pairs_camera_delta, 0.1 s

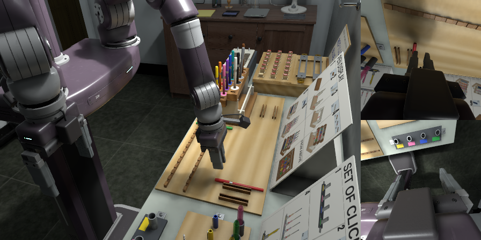R -206 90 546, 8 82 56, -35 55 -76, 94. L 112 121 856, 23 83 51, 36 -56 75, 18. Base. Camera 1459, -8 -82 -56

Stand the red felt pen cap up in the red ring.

R: position x=+0 y=+0 z=+0 | L: position x=-3 y=+31 z=+0 rotation rx=-0.7 ry=-0.1 rz=-0.2 | base forward=+0 left=+0 turn_left=+0.0
